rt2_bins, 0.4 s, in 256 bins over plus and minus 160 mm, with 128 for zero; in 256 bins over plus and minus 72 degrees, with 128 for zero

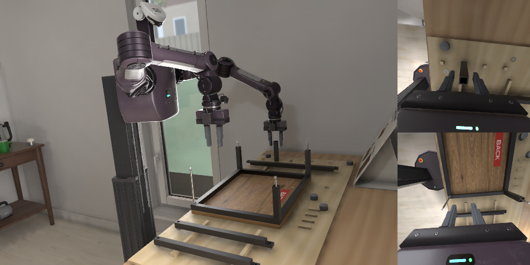R 369 -232 274, 0 0 -100, 96 -26 0, 34. L 547 380 105, 0 0 -100, 97 -26 0, 44. Base. Camera 648 -1362 564, -28 94 -21, 96 26 -9

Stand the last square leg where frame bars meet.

0 128 128 128 128 128 128 177 128 127 128 128 128 128 255 128 128 128
